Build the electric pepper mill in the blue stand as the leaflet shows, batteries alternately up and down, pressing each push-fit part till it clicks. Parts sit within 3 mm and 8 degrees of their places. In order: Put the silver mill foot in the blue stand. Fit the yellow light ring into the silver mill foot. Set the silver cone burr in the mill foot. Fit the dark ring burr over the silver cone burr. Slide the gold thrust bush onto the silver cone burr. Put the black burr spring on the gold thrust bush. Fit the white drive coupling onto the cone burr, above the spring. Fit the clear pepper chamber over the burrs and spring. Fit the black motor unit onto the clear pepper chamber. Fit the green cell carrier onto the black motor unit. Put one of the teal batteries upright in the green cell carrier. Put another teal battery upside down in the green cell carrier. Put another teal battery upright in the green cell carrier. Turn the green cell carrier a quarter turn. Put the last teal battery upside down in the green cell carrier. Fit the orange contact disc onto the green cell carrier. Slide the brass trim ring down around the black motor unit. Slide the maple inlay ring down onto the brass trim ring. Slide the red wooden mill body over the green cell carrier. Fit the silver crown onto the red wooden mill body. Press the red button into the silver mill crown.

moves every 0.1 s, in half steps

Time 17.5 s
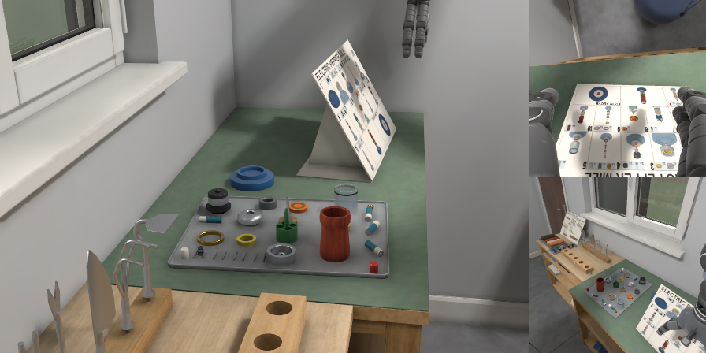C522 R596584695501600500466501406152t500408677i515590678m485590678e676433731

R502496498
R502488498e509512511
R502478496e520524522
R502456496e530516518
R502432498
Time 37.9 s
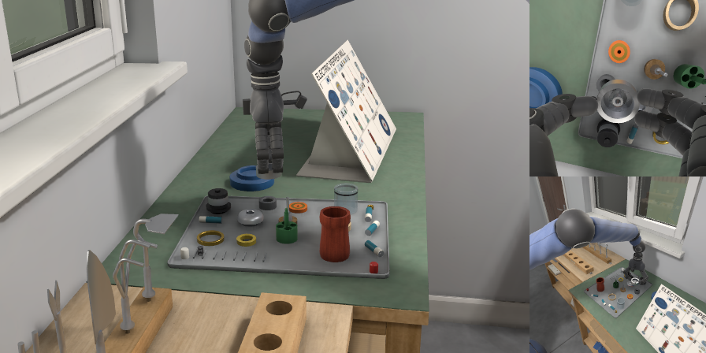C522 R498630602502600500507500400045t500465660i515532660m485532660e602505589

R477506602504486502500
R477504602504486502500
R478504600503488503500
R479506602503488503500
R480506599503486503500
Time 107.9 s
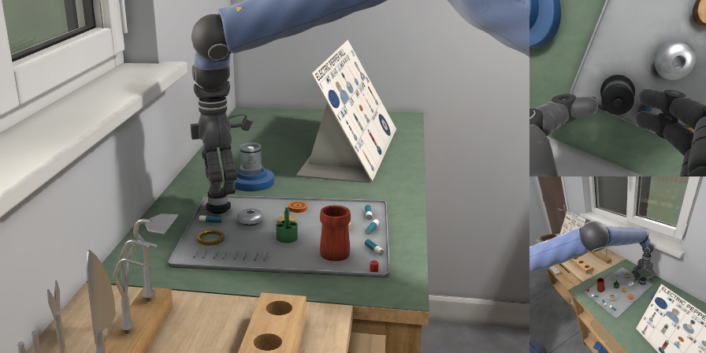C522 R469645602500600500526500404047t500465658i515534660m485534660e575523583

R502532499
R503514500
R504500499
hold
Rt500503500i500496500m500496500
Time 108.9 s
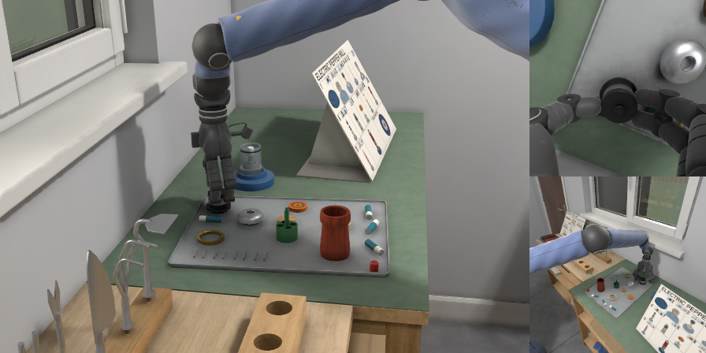C522 R469648602500600500526500404036t500470658i515529660m485528660e575525583

Rt500511495i500492496m500492496
Rt500510496
Rt500511496i500490497m500490497
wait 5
R504494499
hold
hold
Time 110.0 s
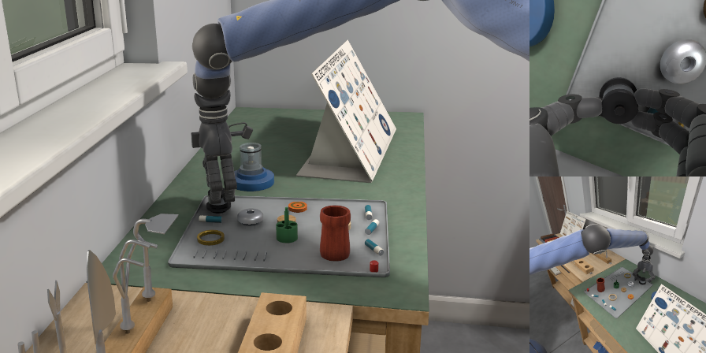C522 R469648602500600500526500404034t500472657i515528659m485528660e575525584

hold
R504482499
R507464505
R515444524
R522432544
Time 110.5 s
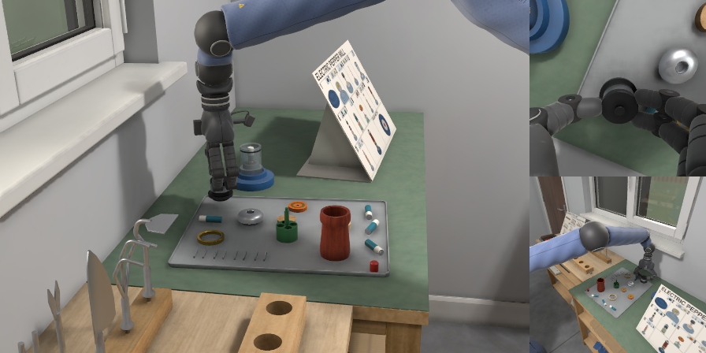C522 R471640606500600500526500404034t500472657i515528659m485528660e577522583

R528428560497500500500
R530432566
R533436572
R535440575500500500500
R537446577
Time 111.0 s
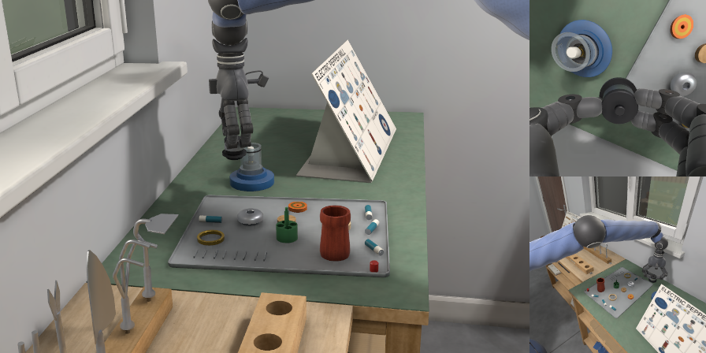C522 R479623625499600497526498404034t500472657i515528659m485528660e583515584

R537452579499500498500
R535466578
R533480572500500500500
R526496549
R515508524
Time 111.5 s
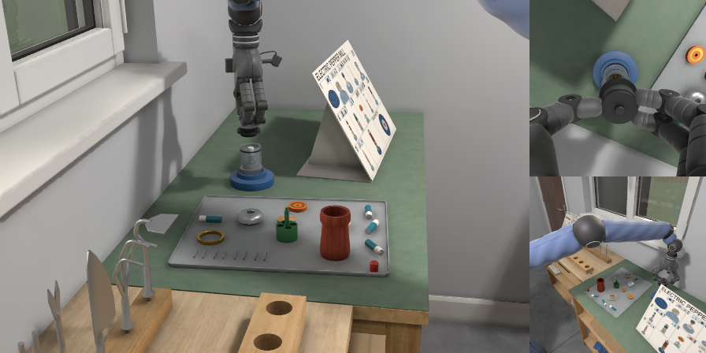C522 R486618643499600496526496404034t500472657i515528659m485528660e583514584

hold
R504500499
hold
hold
R503510497t500512496i500489496m500488495
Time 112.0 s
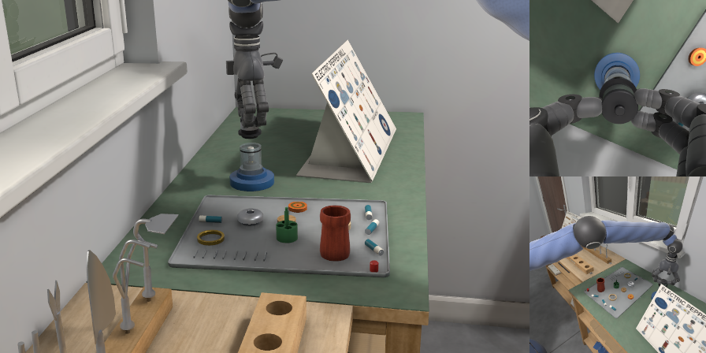C522 R487619644500600497526497404034t500472657i515528659m485528660e583515584

R503524497499502498500t500514495i500487495m500487495
R503528497t500515494m500486494
R503524497500500500500t500516494i500486494
R505516496m500485494
R505512496
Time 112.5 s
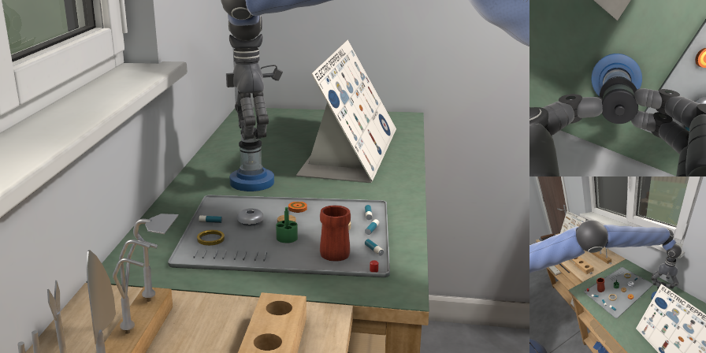C522 R487626644500600496526496403033t500472658i515528659m485528660e582519586

R503512497
R503514497
R504520499
R504526499
hold
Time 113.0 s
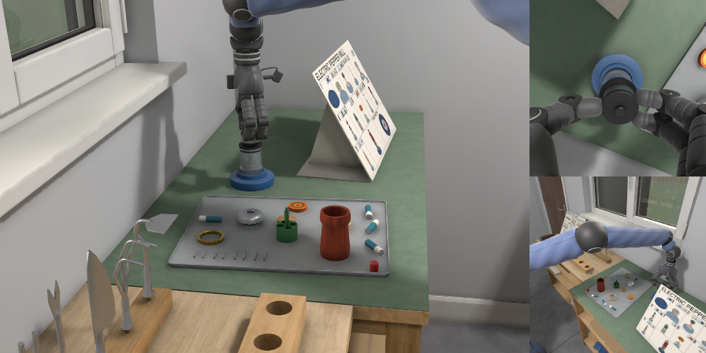C522 R487628644500600497526497403034t500472657i515528659m485528659e582520586

hold
R503510497t500512496i500489497m500489497
R503500497t500504499i500496499m500496499
R503498497t500499500i500501500m500501500
R503494497t500497500i500502500m500502500
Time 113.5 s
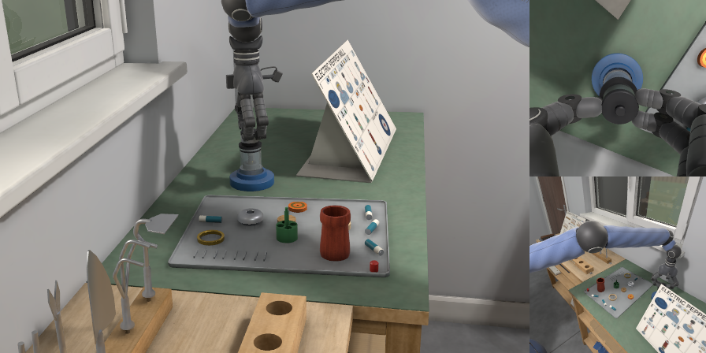C522 R487627644500600496526496403036t500471657i515530659m485529660e582520586

R505482496i500502500m500502500
R505464496
R503438497
R505424493t500497500i500502500m500503500
R509440479500494500500t500496500m500504500
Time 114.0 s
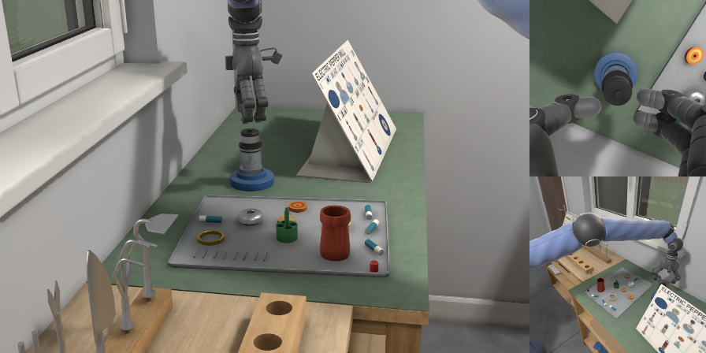C522 R487614643500600497526497404041t500468657i515532659m485531660e582514583

R513466463500488500500t500496501i500502500
R517490443500482500500e527474501
R521504424500476500500i500501501
R527514408501474502500
R529520401501476502500
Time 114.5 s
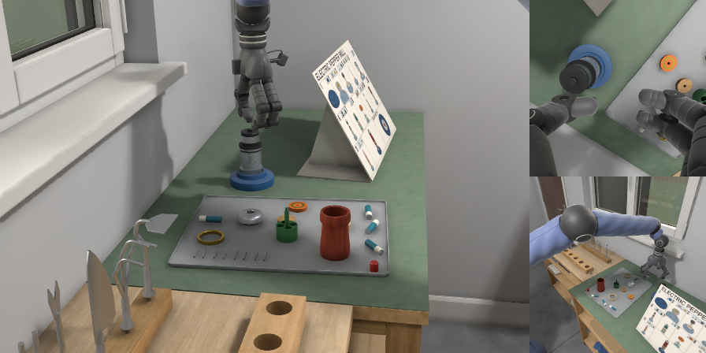C522 R492615624500600498545498411047t500465658i515534660m485534660e594504584

R527522400500476500500
R526522401499476498500
R526522401500476500500
R527522400498476501500
R529520401498476501500
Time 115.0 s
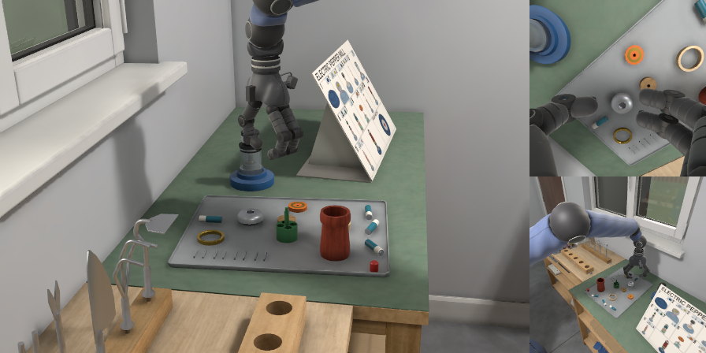C522 R499622597500600499564500423047t500465658i515534660m485534660e605500587

R530520403500476500500
R529522401499476498500
R526524401499476498500
R524530408498476501500
R523534419498476501500
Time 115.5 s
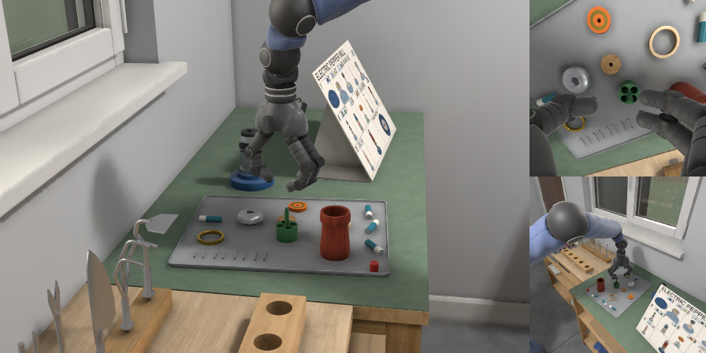C522 R506631571500600500580500440047t500465658i515534660m485534660e607499587

R517532449500482500500
R509528474500490500500
R505516490
hold
R503496500
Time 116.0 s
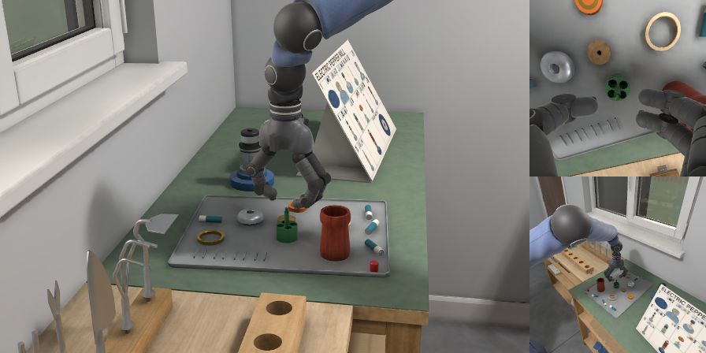C522 R507636565500600500584500446047t500465658i515534660m485534660e605501588

hold
R502500499
R501512502
R501530502
R501552502e475532508
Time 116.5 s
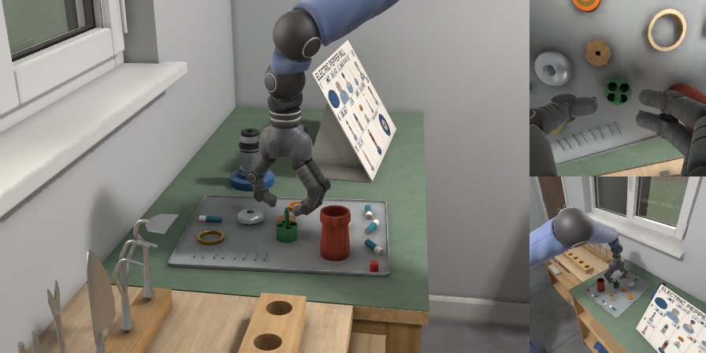C522 R507641566500600500584500446047t500465658i515534660m485534660e604504589

R500566500
R502556499
R504532499
R504512499
hold
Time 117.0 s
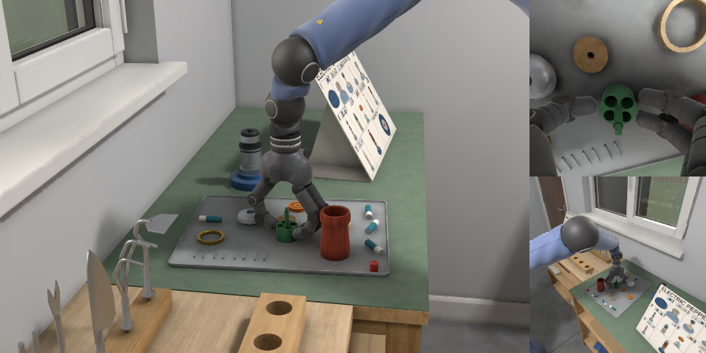C522 R507652566500600500584500446047t500465658i515534660m485534660e599510591

hold
Rt500503500i500496500m500496500
R502496499t500511500i500488500m500488500
Ri500488500
Rt500501500i500500499m500501500
Rt500503497i500498497m500499498
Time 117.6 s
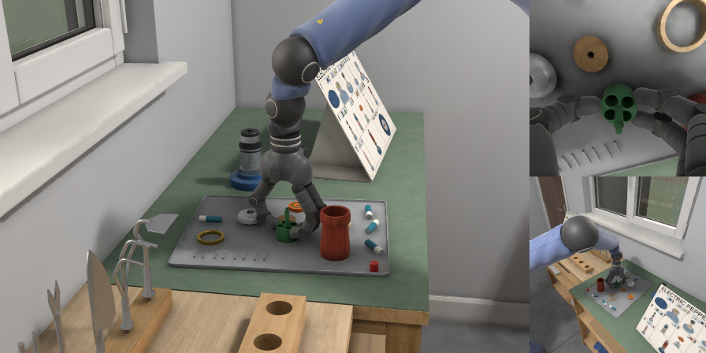C522 R507652566500600500584500446036t500469660i515528661m485528661e600510591

Rt500509495i500495496m500495496
Rt500512495i500491496m500491496
hold
Rt500511496i500490496m500490497
hold
